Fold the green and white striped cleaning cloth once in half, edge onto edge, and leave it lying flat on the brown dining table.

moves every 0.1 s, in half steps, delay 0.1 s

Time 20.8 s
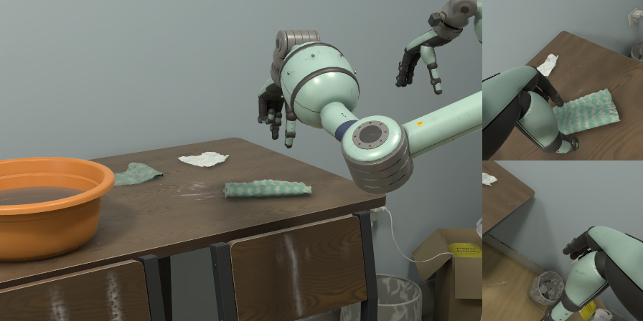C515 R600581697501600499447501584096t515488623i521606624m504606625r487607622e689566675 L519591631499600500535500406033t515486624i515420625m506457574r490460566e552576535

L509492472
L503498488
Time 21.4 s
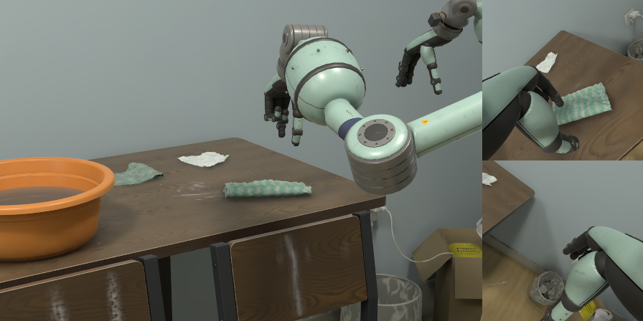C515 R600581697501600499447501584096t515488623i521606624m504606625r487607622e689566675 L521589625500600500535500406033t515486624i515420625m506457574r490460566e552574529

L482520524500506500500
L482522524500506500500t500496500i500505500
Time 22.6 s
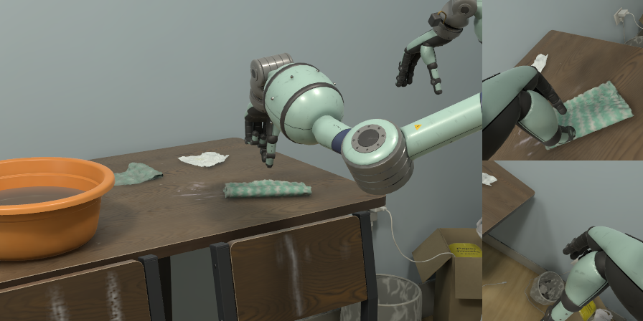C515 R600581697501600499447501584096t515488623i521606624m504606625r487607622e689566675 L511605639500600500522500402010t516471625i515436625m506457574r490460566e554580545

L493534510502506501500t500495500i501505500
L496534507502506501500t500495500i500505500
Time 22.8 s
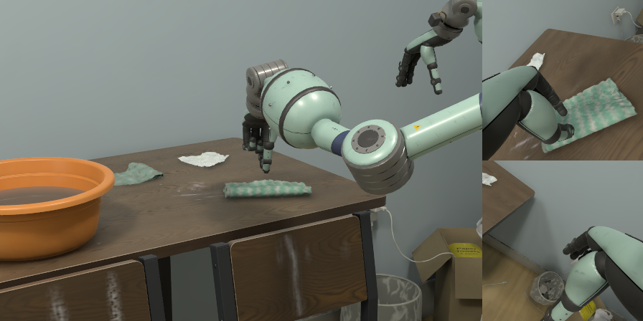C515 R600581697501600499447501584096t515488623i521606624m504606625r487607622e689566675 L510609641500600499519499402006t515468625i515439626m506457574r490460566e554580547

L498536503500506500500t500495500i500505500
L500536500500506500500t500495500i501505500
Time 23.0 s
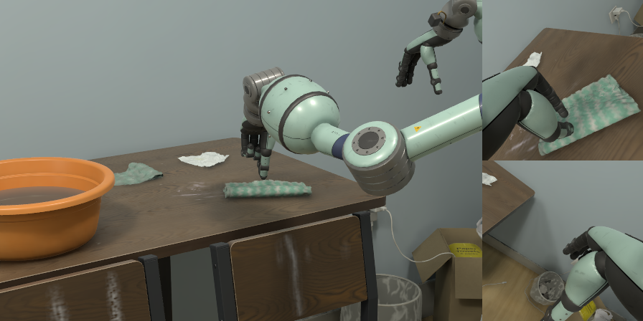C515 R600581697501600499447501584096t515488623i521606624m504606625r487607622e689566675 L509613642500600500517500401001t515465625i516442626m506457574r490460566e555581549

L501530498500506500500t500495500i501506500
L502520497t500495500i501505500
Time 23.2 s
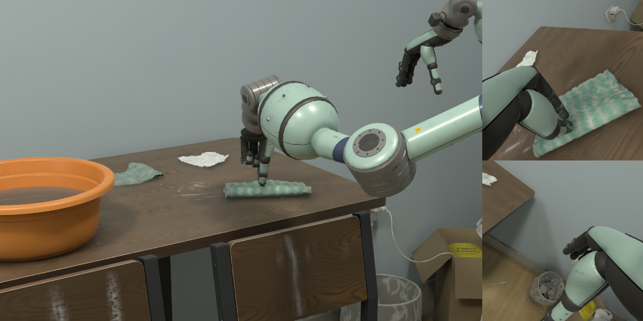C515 R600581697501600499447501584096t515488623i521606624m504606625r487607622e689566675 L509617642500600499515499401000t515462625i516445626m506457574r490460566e556582550

L503510492t500494500i501506499
L503502488502500501500t500494499i501506498
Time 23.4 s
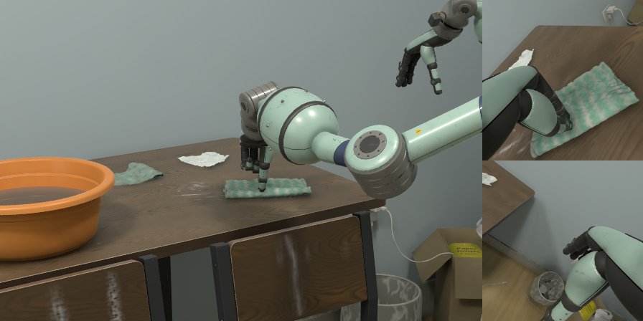C515 R600581697501600499447501584096t515488623i521606624m504606625r487607622e689566675 L509619642500600499513499401000t515460625i517447626m506457574r490460566e556583550

L503498485t500493499
L502496482t501494497i501506498m500500499r500500499
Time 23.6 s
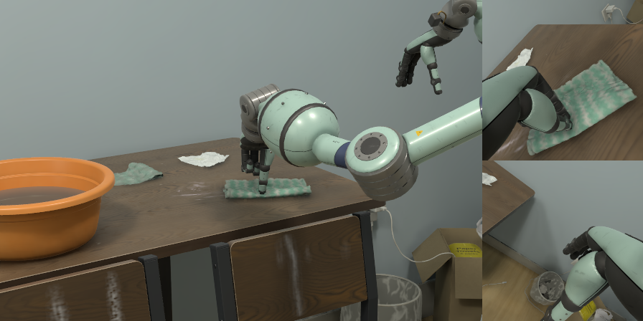C515 R600581697501600499447501584096t515488623i521606624m504606625r487607622e689566675 L509620641500600500513500401000t515459626i517448626m506457574r490460566e556584549

L504498483t501491496i501509497m500500497r500500497
L503496485i501510497
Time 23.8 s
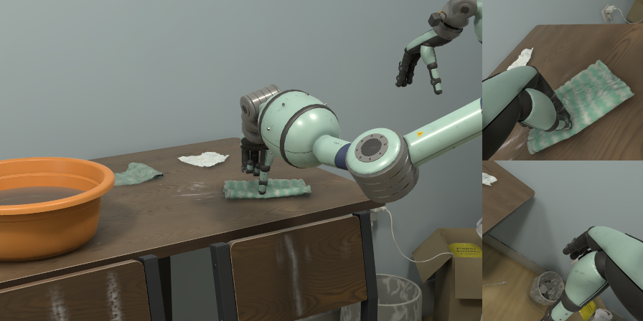C515 R600581697501600499447501584096t515488623i521606624m504606625r487607622e689566675 L509620640499600500513500401000t515458625i517448626m506457574r490460566e556584547

L502490489m500500497r500500497
L502482494m500500497r500500497
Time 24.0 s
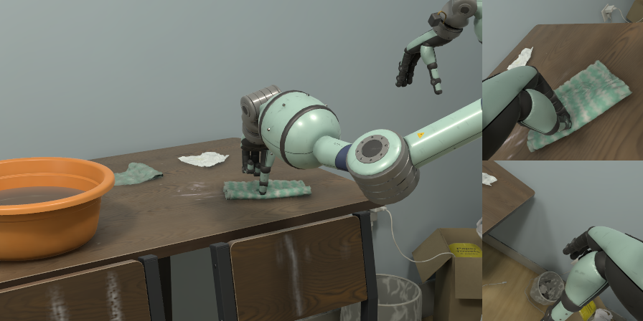C515 R600581697501600499447501584096t515488623i521606624m504606625r487607622e689566675 L509620639499600500513500401000t515458624i517448626m506456572r490460564e556584546

L502472497m500500497r500500497
L502464497t501490497m500500497r500500497
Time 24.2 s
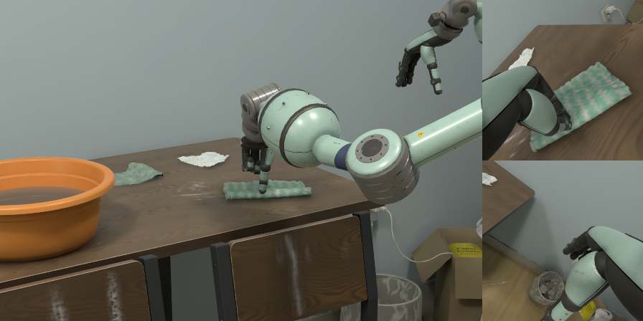C515 R600581697501600499447501584096t515488623i521606624m504606625r487607622e689566675 L509618638499600500513500401000t514460625i517450625m506456570r490460562e556583545

L503456495m500500497r500499497
L502450489m500500497
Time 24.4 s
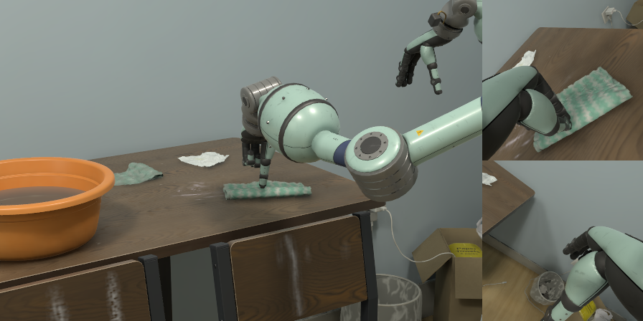C515 R600581697501600499447501584096t515488623i521606624m504606625r487607622e689566675 L509615638499600500513500401000t514460625i517450625m506456568r490460560e555582545

L503438473m500499498r500499499
L506428458t501495499i500501500m500500501r500499501
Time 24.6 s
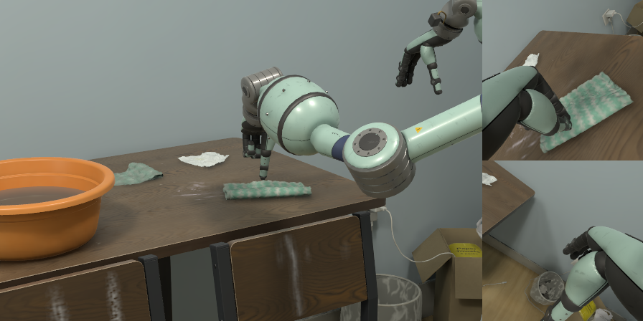C515 R600581697501600499447501584096t515488623i521606624m504606625r487607622e689566675 L509610638499600500513500401000t514460625i517450625m506456566r490459558e554580545

L508428442m500500504r500500503
L509436433i500502500m500501505r500501505
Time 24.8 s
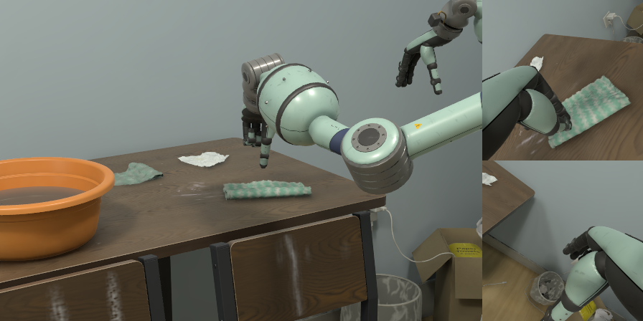C515 R600581697501600499447501584096t515488623i521606624m504606625r487607622e689566675 L510602634499600500513500401000t514460625i517450625m506456566r490458558e553578541

L510450439t501494498i501504499m500500504
L508464452t501494498
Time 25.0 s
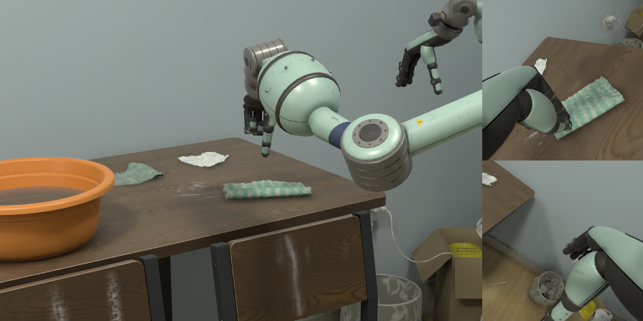C515 R600581697501600499447501584096t515488623i521606624m504606625r487607622e689566675 L510596627499600500513500401000t514459625i516448626m506457569r490459561e552575535

L505482472t501494498m500499500r500500499
Lt501495498m500500499
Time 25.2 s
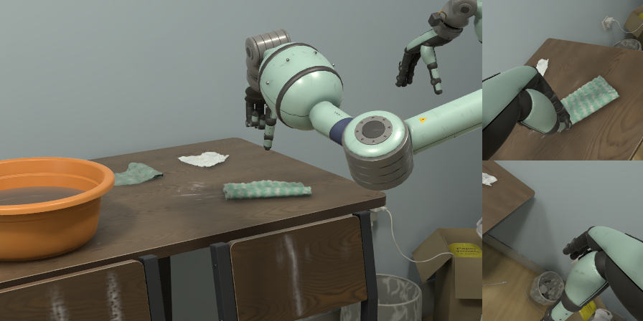C515 R600581697501600499447501584096t515488623i521606624m504606625r487607622e689566675 L511591622499600500513500401000t515459625i517448626m506456571r490459563e551573531

hold
hold
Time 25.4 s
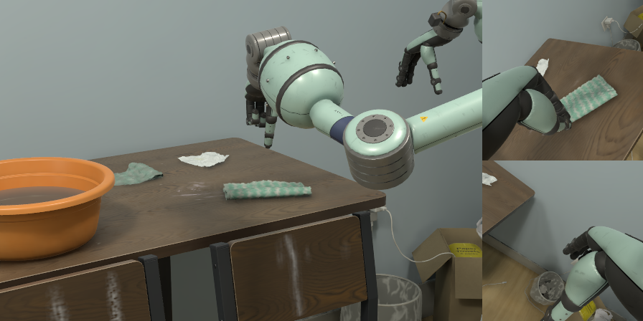C515 R600581697501600499447501584096t515488623i521606624m504606625r487607622e689566675 L511591621499600500513500401000t515459625i517448626m506456571r490459562e551573530

Lm500500499
hold
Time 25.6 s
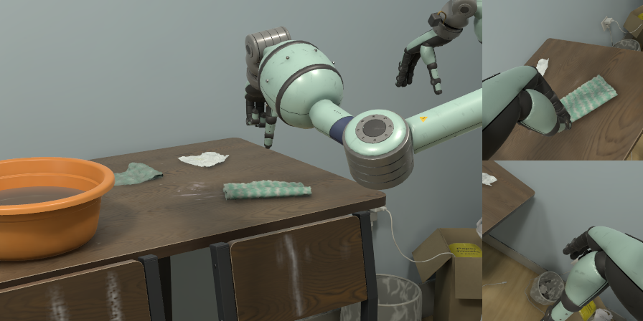C515 R600581697501600499447501584096t515488623i521606624m504606625r487607622e689566675 L511591621499600500513500401000t515459624i517448626m506456570r490459562e551573530

Lm500500499r500499499
Lt500499499i500499500r500499500
Lt500513501i499486502m500500502r500500502
Lt500525500i498474501m500500505r500501504
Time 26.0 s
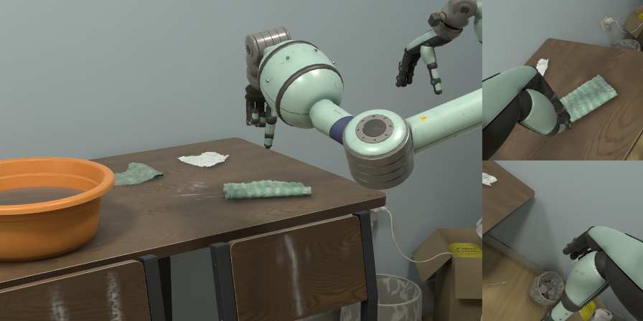C515 R600581697501600499447501584096t515488623i521606624m504606625r487607622e689566675 L511591621499600500513500401000t514460624i517448626m506456569r490459561e551573530

Lt500525500i498473501r500501504
Li499479498
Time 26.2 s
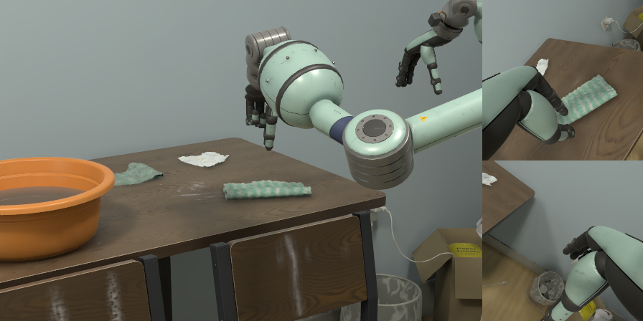C515 R600581697501600499447501584096t515488623i521606624m504606625r487607622e689566675 L511591621499600500513500401017t515476625i516431628m506456573r490459564e551573530

Lt500506499i499493498
hold
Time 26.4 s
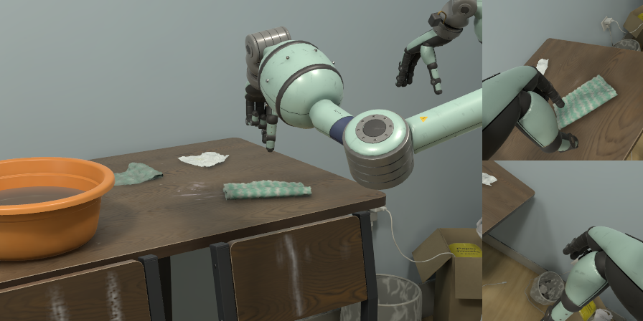C515 R600581697501600499447501584096t515488623i521606624m504606625r487607622e689566675 L511591621499600500513500401033t514486625i515419627m506456574r490460566e551573530

hold
Li500501500
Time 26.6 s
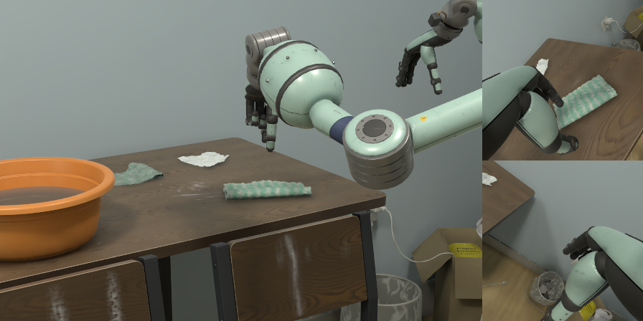C515 R600581697501600499447501584096t515488623i521606624m504606625r487607622e689566675 L511591621499600500513500401033t514486624i514420626m506456574r490460566e551573530

hold
hold
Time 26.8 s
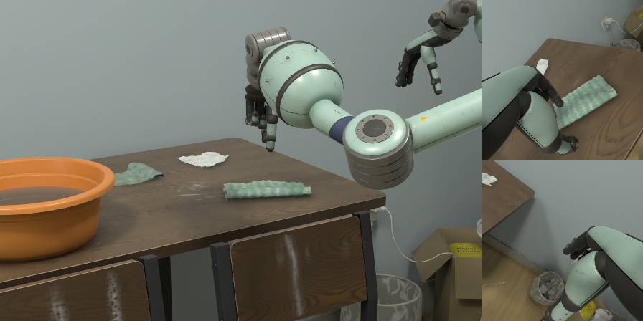C515 R600581697501600499447501584096t515488623i521606624m504606625r487607622e689566675 L511591621499600500513500401033t514486624i514420626m506456574r490460566e551573530

hold
hold
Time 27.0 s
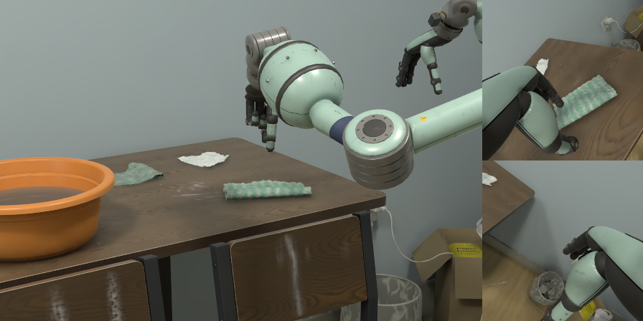C515 R600581697501600499447501584096t515488623i521606624m504606625r487607622e689566675 L511591621499600500513500401033t514486624i515420626m506456574r490460566e551573530

Lt501499500
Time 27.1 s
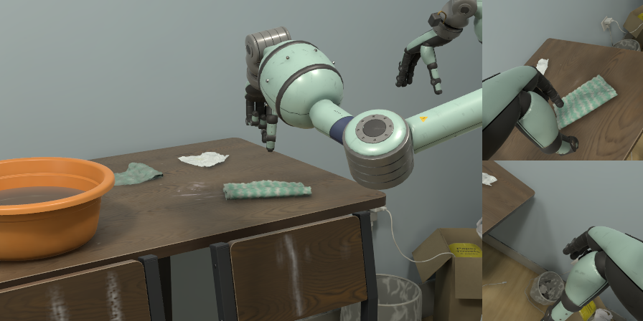C515 R600581697501600499447501584096t515488623i521606624m504606625r487607622e689566675 L511591621499600500513500401033t514486624i515420626m506456574r490460566e551573530

done
